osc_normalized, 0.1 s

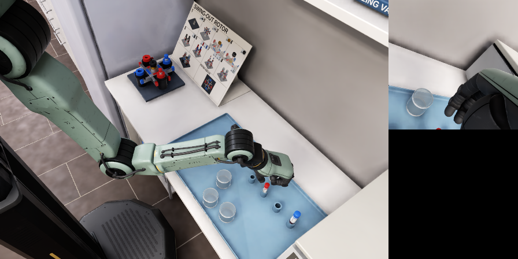R 538 -344 129, 2 -1 -100, 85 -53 2, 27, tips 20 33 149, 31 79 150, 8 79 150, -13 48 80. Base. Camera 91 -565 949, 36 51 -79, 81 -59 -2

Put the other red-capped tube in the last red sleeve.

[0.003, -0.002, -0.041, -0.003, 0.004, -0.007, 0.53, 0.000, 0.000, 0.000, 0.000, 0.000, 0.000, 0.000, 0.000, 0.000, 0.000, 0.000, 0.000, 0.000, 0.000, 0.000]
